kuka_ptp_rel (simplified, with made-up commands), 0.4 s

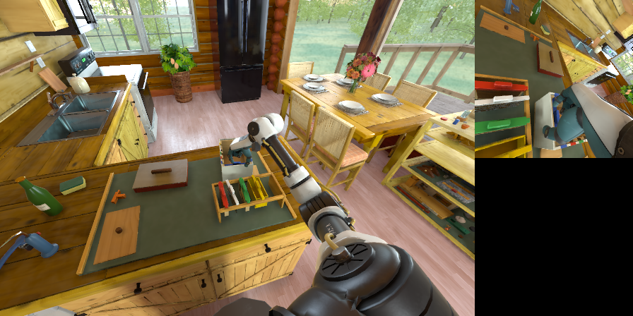R joints 27 41 93 59 -86 -28, 522 -402 1000, 1 -1 -100, 83 55 0, 28, tips 15 17 124, 14 77 125, 6 44 74, -10 40 66, -22 39 59. Torso joints 406. Base. Head -36 40. Camera 65 -56 1518, 61 -45 -65, -59 -81 0

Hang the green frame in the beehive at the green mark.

PTP_REL {A1 -9.50, A2 2.43, A3 12.43, A4 -8.76, A5 4.59, A6 22.23}
GRIP(29.0)
